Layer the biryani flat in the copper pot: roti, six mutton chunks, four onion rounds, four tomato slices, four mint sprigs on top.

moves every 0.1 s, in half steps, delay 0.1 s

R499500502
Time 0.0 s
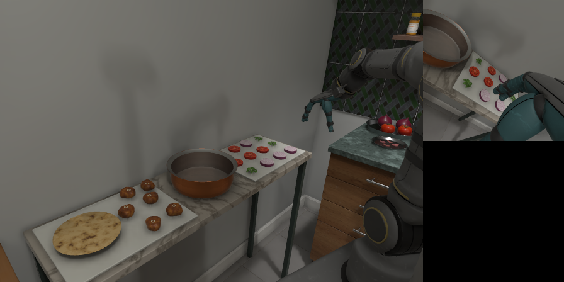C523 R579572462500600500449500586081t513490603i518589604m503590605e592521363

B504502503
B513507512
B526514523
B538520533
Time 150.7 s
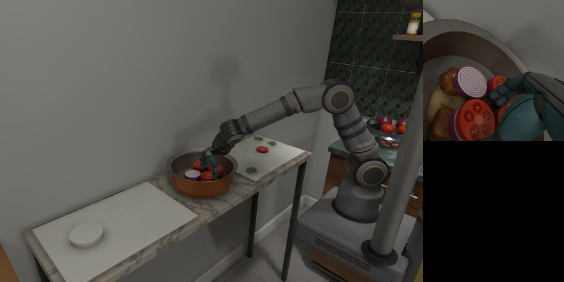C523 R500627487499600502450498586066t512500604i518578605m504578605e589550463

R568462587498530499500
R574468594500532500500
R574472594500532500500
R575480597500532500500
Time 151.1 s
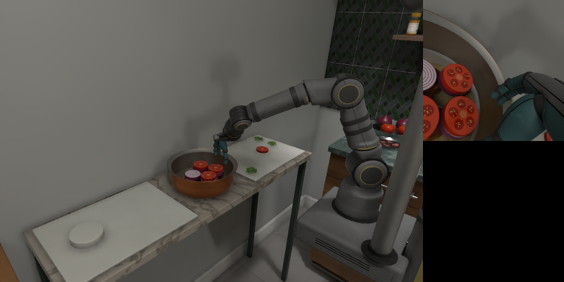C523 R512619502499600501466499594067t512499604i518579605m504579605e597547465

R575486597500532500500
R575494597500532500500
R577498598501532498500
R577502598501532498500
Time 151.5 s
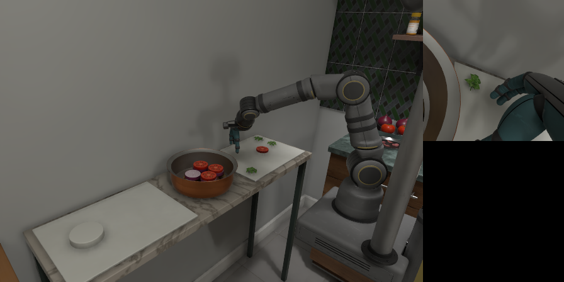C523 R526617520499600501486499599067t512499604i518579605m504579605e602545467

R575502597500532500500
R575504597500532500500
R575504597500532500500
R575504597501532498500
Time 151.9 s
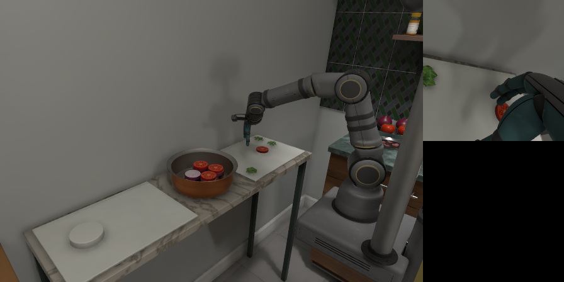C523 R540617538500600501506499600067t512499604i518579605m504579605e603545470

R575504597500532500500
R572504594500530500500
R566504587500528500500
R551504567501522498500
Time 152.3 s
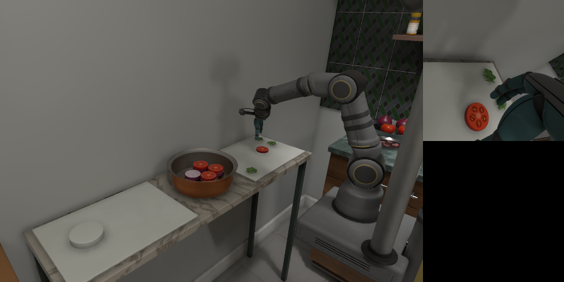C523 R552618553500600501524499597067t512499604i518579605m504579605e601547475

R535502544501514498500
R517500521502506501500
R507500510502502501500
R501500503
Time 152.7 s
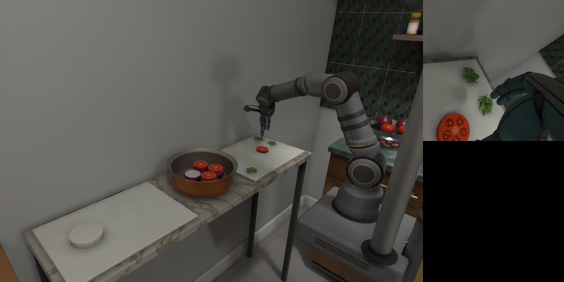C523 R561618565501600501536499593067t512499604i518579605m504579605e599549479

hold
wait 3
R500500500
R501500498
hold
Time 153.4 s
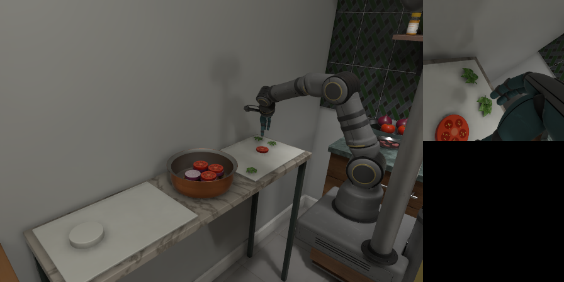C523 R561618565501600502537498593067t512499604i518579605m504579605e599549479

R500500500
hold
hold
R500512500
R500530500
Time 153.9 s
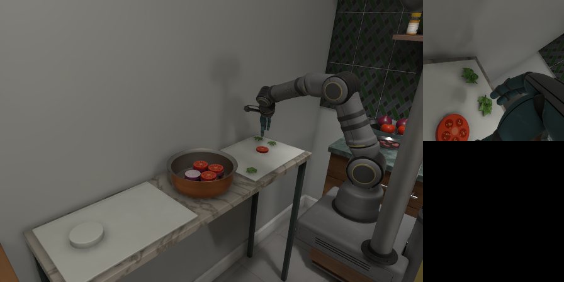C523 R561619565501600502537498593067t512499604i518579605m504579605e599549479

R499558502
R499580502
R501584503
R500574500
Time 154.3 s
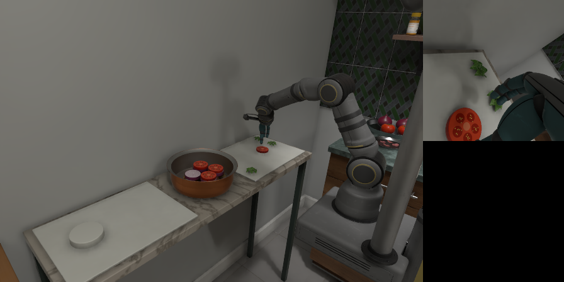C523 R560630565501600502537498593067t512499604i518579605m504579605e596550481

R500554500
R500538500
R502520501
hold
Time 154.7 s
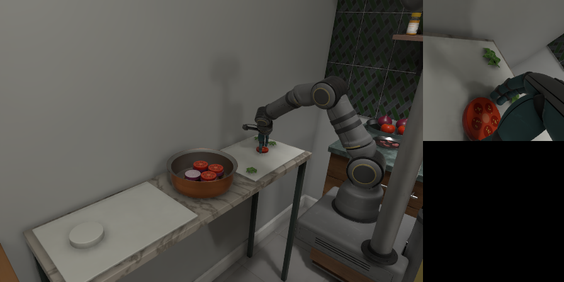C523 R560640565501600501537498593067t512499604i518579605m504579605e592553483

hold
Rt500503500i499497500m500497500
Rt500506500i499495500m500495500
R499500502
Rt500506500i500495500m500495500
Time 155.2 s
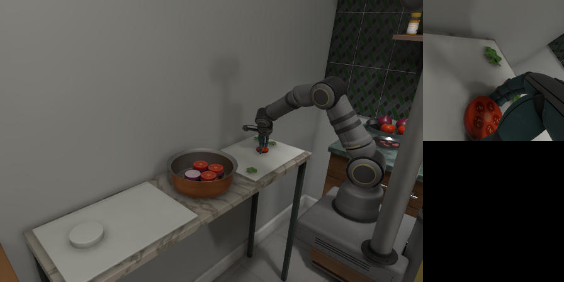C523 R561640565501600502537498593060t512503604i517575605m504576605e592554483

Rt500505500i500495500m500495500
Rt500503500i500498500m500499500
Rt500504500i500498500m500499500
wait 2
R500486500
R494470493
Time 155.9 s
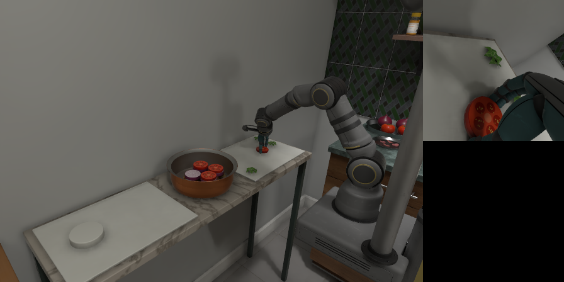C523 R560640565501600502537498593053t512506604i517572605m504572605e592554483

R472454474500492500500
R448450450500484500500
R428448431500476500500
R419450422498472499500
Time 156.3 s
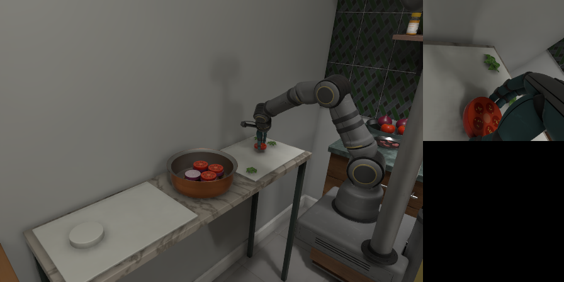C523 R556633561500600502533498595053t512507604i517572605m504573605e594551480

R416452419498472499500
R414452418500472500500
R414454418500472500500
R412456417499472502500
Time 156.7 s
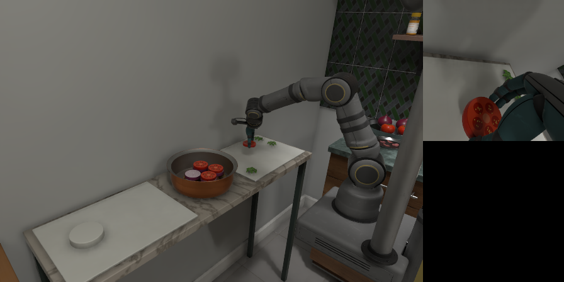C523 R541624546501600502515498599053t512507604i517572605m504573605e596548474

R411466414497472501500
R411474414500470500500
R409484413500470500500
R408492413500470500500
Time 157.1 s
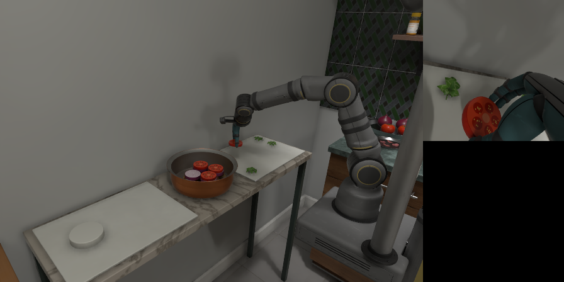C523 R524617530500600501497499600053t512507604i517572605m504573605e595548470

R408498413499472502500e467518496
R408500413499472502500
R408498413499472502500
R408498411500472500500
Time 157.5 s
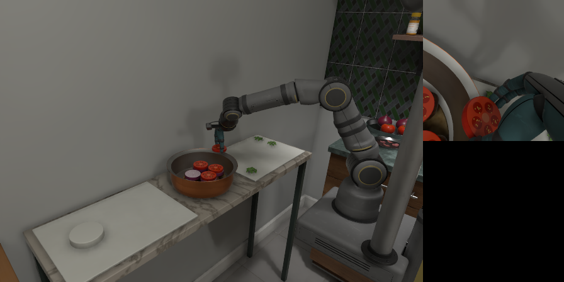C523 R507617513500600502479498598053t512507604i517572605m504573605e589551468

R413500415500472500500
R419500422500474500500i500498500
R437500441499480502500
R457498459499486502500
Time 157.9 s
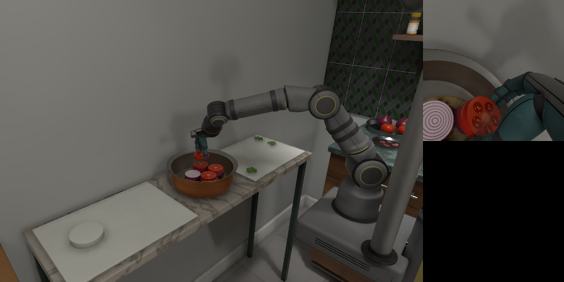C523 R491617497500600502462498593053t512507604i517572605m504572605e580557466

R480498482
R492498494
R500500500
hold
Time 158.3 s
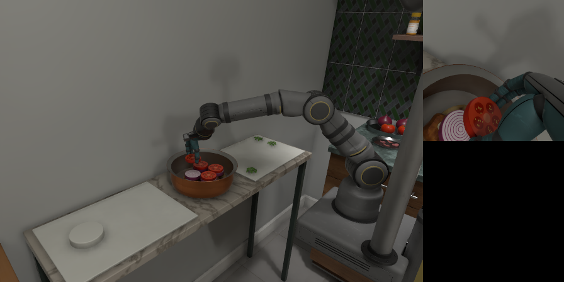C523 R485617492499600502456498590053t512507604i517572605m504572605e577560465

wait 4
R503498503
hold
hold
hold
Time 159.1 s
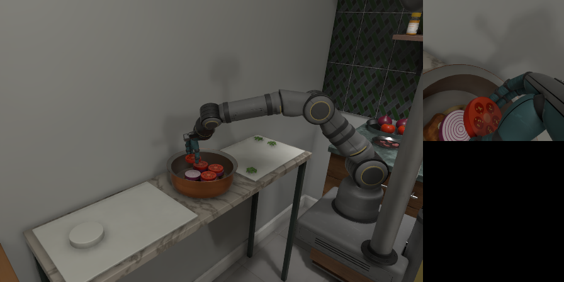C523 R485617492499600501456498590053t512507604i517572605m504572605e577560465

R501514503
R501530503
R501552503
R502562501
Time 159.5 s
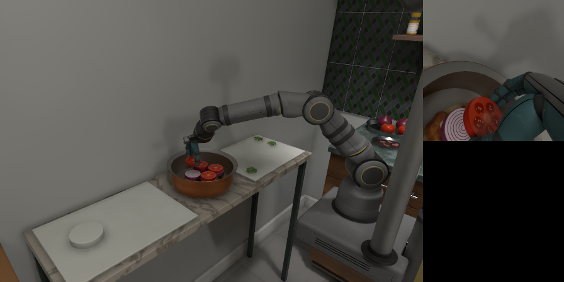C523 R485620492499600501456498590053t512507604i517572605m504572605e577560465

R502558501
R502542501
R501522503t500501500i500499500m499500500
R501508503t500497500i500503500m500503500
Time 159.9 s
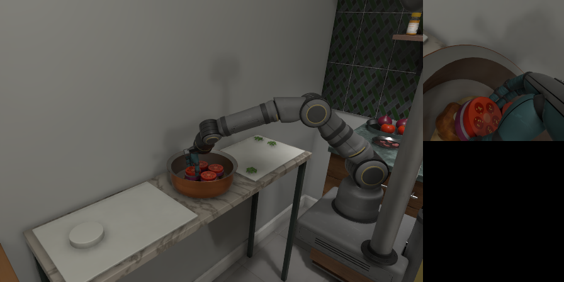C523 R485630492499600501457498590053t512507604i517572605m504572605e575562464

Rt500495500i500505500m500504500
Rt500495500m500504500
hold
hold
hold
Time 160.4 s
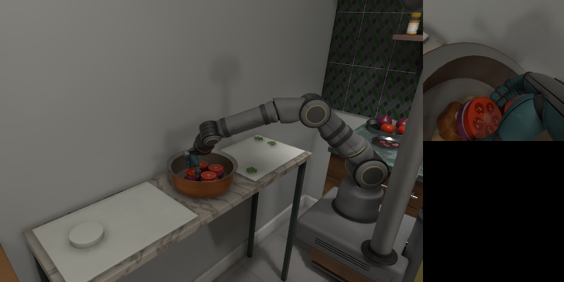C523 R485631492499600501456498590063t512501604i518577605m503577605e575562464

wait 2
R503484503
R506470511t500504500i500497500m500497500
R518456539500508500500t501503500i500499500m500499500
R534452570500518500500t501504500i500498500m500499500
R547452596498526499500t500503500i500497500m500497500
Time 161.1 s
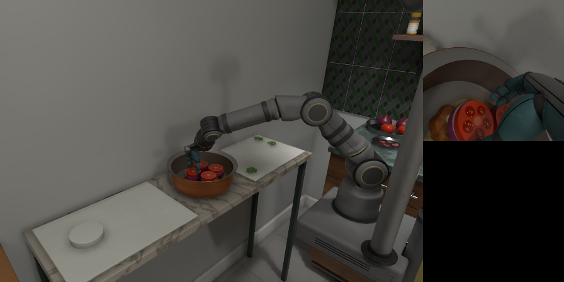C523 R486626494499600502458498591059t512504604i517575605m503575605e576561465

R552456609498528499500t500503500i500498500m500499500
R554466614500528500500t500501500i500498500m500498500
R555476617500528500500t500503500i500498500
R557488618500530500500t500500501i500499500m500498500
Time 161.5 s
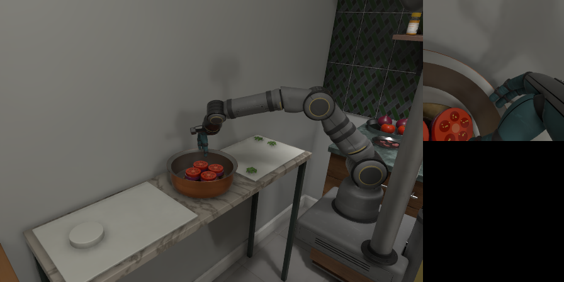C523 R495618513500600501473499596055t513506604i517573605m503574605e580558470

R556498619500530500500t499500500
R555506617501528498500t500499500m500499500
R553508607501526498500
R541506584502520501500
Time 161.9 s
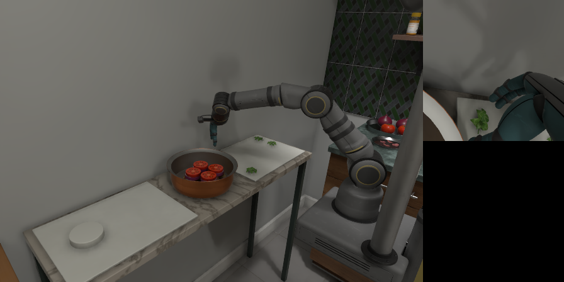C523 R505617534500600501492499600053t512507605i517572605m503572605e581559476

R527504556502514501500
R515502531500508500500
hold
hold
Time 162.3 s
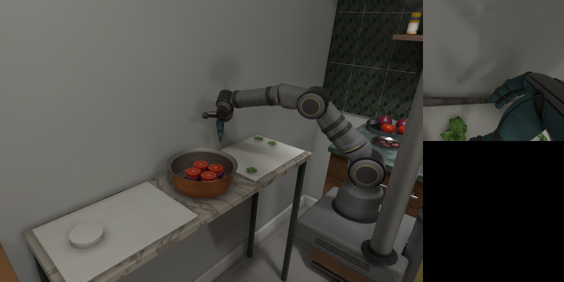C523 R511618546500600501502499600053t513506605i517572605m503572605e581561481

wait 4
R500500500
hold
hold
R500498500i500501500m500499500
Rt500496501i499505501m500490497
Rt500493501i497508501m501474484
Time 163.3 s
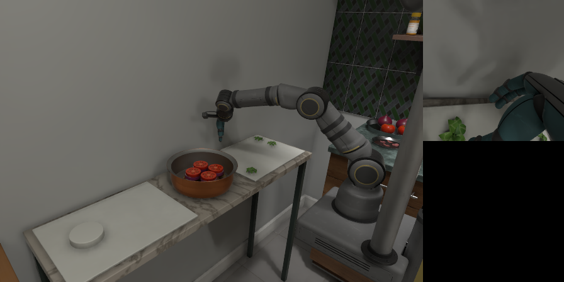C523 R511618547500600501502499600053t513506605i517572605m503572605e580561481

Rt500486499i496513499m501469469
R502500501t501490499i497512498m501476466
Rt500492499m501489475
Rt500494499i499503499
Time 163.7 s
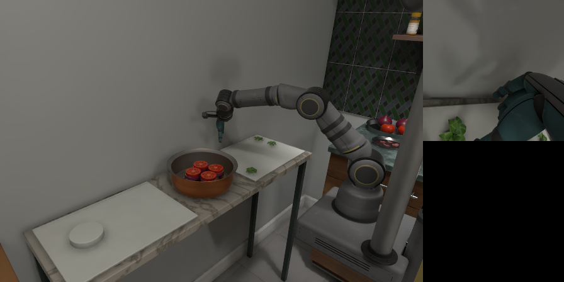C523 R511618546500600501502499600055t513495605i514586605m504540577e580561481

Rm501498494
Rm500499496
R502504501t500506501i500494501m500500497
R502516501t500513501i500488501
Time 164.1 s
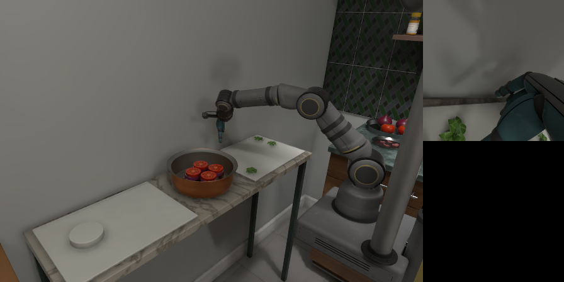C523 R511618546500600501502499600060t513490603i513588604m505536564e580561481

R501528503t500516501
R501536503t500508500
R499540502t500504500i500495500m500500498
R500542500t500502500i500497500m500500499
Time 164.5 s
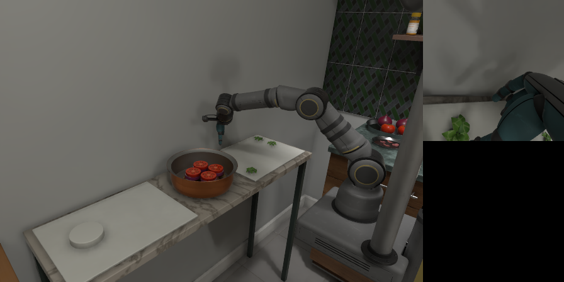C523 R511623547500600501502499600040t513504605i513577605m505537563e580562481

R500542500t500504500i500497500
R502544501500498500500t500506500i500497500m500500499
R501542503t499500500m500500501
R502542501t500499500i500499500
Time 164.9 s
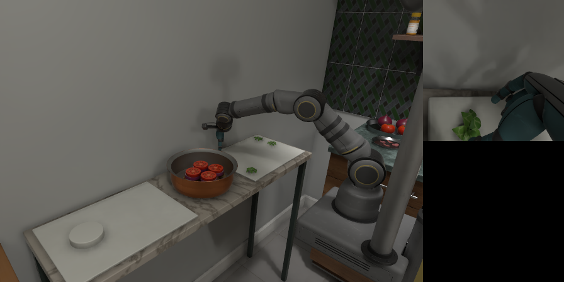C523 R511631547500600501502499600035t513507605i513573605m505537561e578564481

R502540501t500498500
R502534501
R502524501
hold
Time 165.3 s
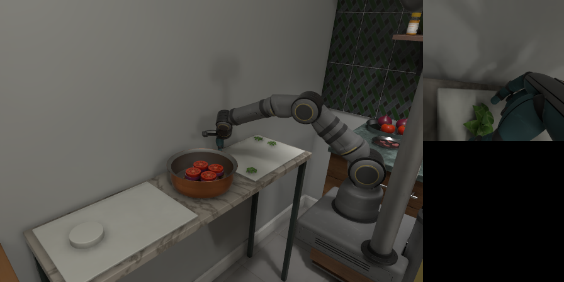C523 R511638547500600501501499600035t513507605i513572605m505537562e576566481

hold
hold
Rt500505500i500495500
hold
Ri500495500
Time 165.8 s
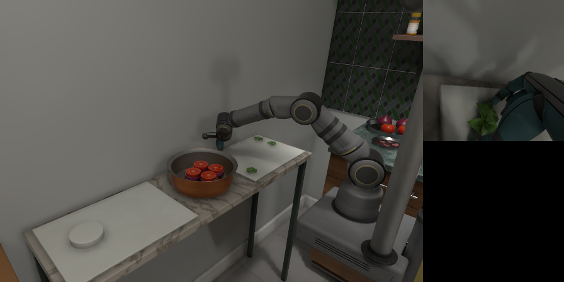C523 R511640547500600501501499600032t513508605i513570605m505537562e576566482

Rt500504500i500495500
Rt500504500i500495500
Ri500495500
Rt500501500i500499500
Rt500503500i500497500m500500498
Rm500500497
Rt500505499i500496499
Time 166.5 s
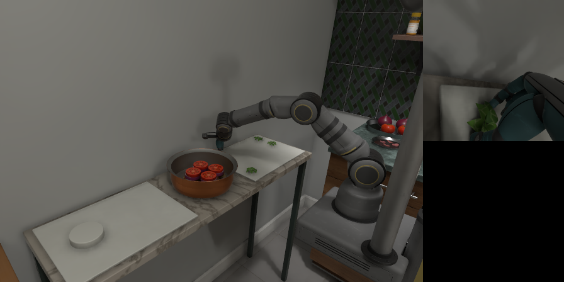C523 R511640547500600501501499600026t513512605i513564605m505537561e576566482

Ri500496499m500500497
Ri500496499
hold
Rm500500499
R502492501
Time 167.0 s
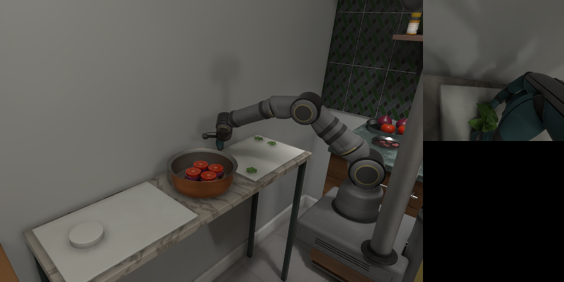C523 R511640547500600501501499600024t513513604i513563605m505537558e576566482

R500480500
R495460491
R486438472500496500500
R477420453500492500500
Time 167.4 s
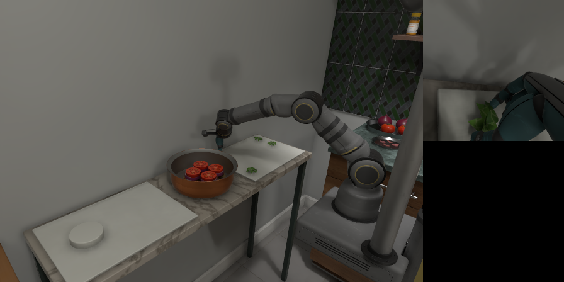C523 R510635546500600501501499600024t513513604i513563605m505537557e577565481

R470410439500488500500
R466410430500486500500
R463416422500486500500
R460438414500486500500
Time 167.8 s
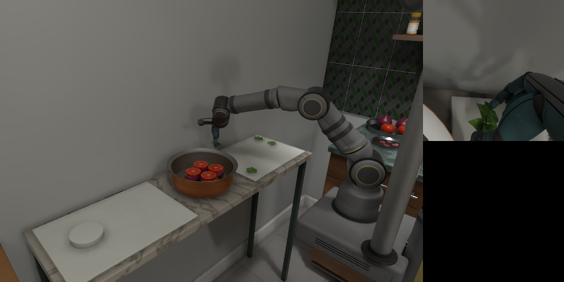C523 R505619534500600502494498600024t513514604i513563605m505537557e580560476

R456470403500488500500
R451496399500488500500e486506476
R452512402500488500500
R460516418500490500500
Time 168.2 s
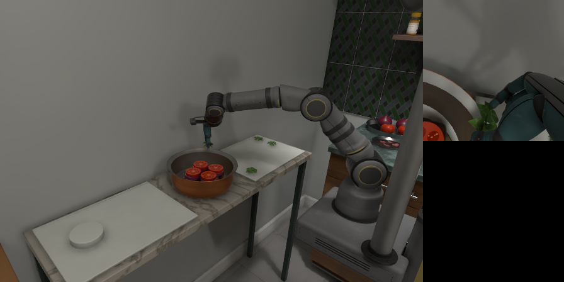C523 R496614516500600502486498599024t513514604i513563605m505537557e579559471

R472514439497492501500
R483508464
hold
R499500497500500500500
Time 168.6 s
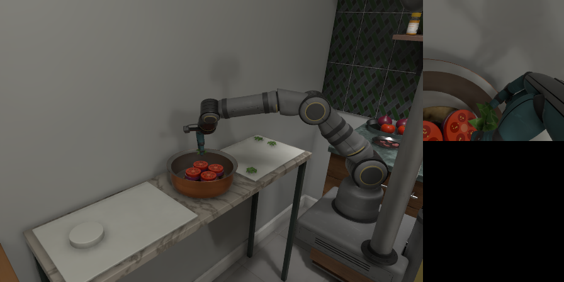C523 R491616506500600501481499598024t513514604i513563605m505537557e576561468

hold
R501500503
hold
R501506503
R502516501
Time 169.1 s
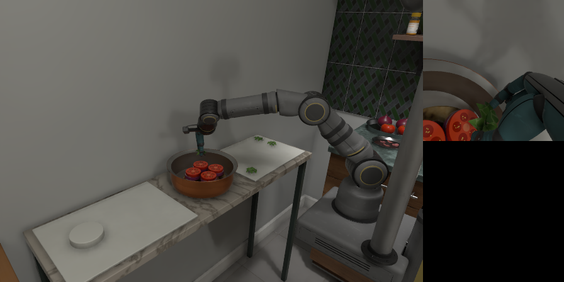C523 R491617505500600501481499598024t513514604i513563605m505537557e576562468

R502532501
R502544501
R501548503
R501540503
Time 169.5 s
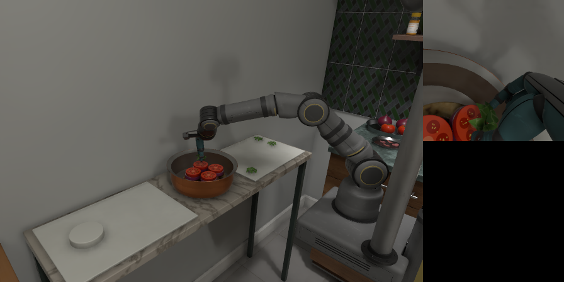C523 R491623505500600501481499598024t513514604i513563605m505537557e575562468

R501526503t499502500i500498500
Rt500499500i500501500
R502502501
Rt500498500i500502500
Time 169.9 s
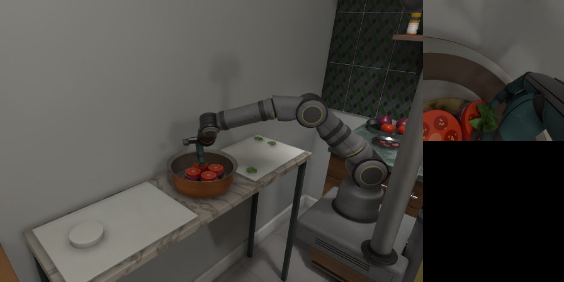C523 R491628505500600501481499598025t512513604i513564605m505537557e574563468

Rt500498500i500502500
Rt500497500i500503500
Rt500495500i500506500m500500502
Rm500500503
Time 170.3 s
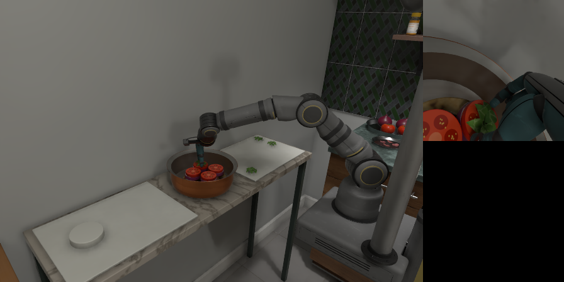C523 R491628505500600501481499598028t512511604i513566605m505537557e574563468

Rm500500504
hold
Rm500500502
hold
hold
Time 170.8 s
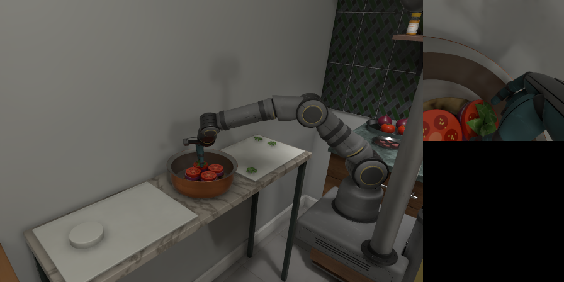C523 R491628505500600501481499598034t512507604i513571605m505537562e574563468

hold
R501486503
R507474503i500501500
R528464506500510500500
R552464510500522500500
R574466516500532500500
